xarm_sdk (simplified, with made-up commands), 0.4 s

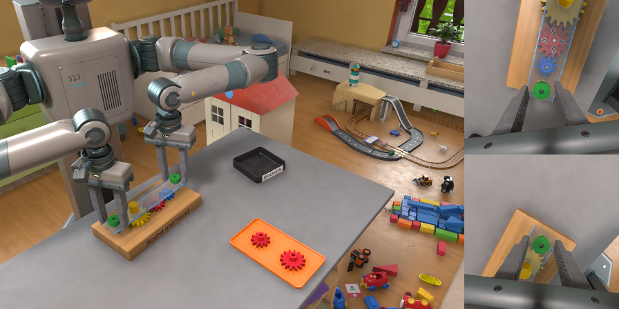R 535 -164 85, 0 0 -100, -82 -58 0, 48. L 488 47 84, 0 0 -100, -81 -58 0, 48. Base. Camera 1262 -381 738, -64 53 -55, 64 77 -1
right.set_servo_cartesian([535.3, -164.2, 84.7, -180.0, -0.2, -54.8])
right.set_gripper_position(316)
left.set_servo_cartesian([488.2, 46.5, 84.1, -179.9, 0.0, -54.5])
left.set_gripper_position(317)
base.move(0.0, 0.0, 0.0)

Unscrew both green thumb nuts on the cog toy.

right.set_servo_cartesian([535.5, -164.2, 84.7, -180.0, -0.2, -54.8])
right.set_gripper_position(0)
left.set_servo_cartesian([488.2, 46.6, 84.0, -179.9, 0.0, -54.5])
left.set_gripper_position(43)
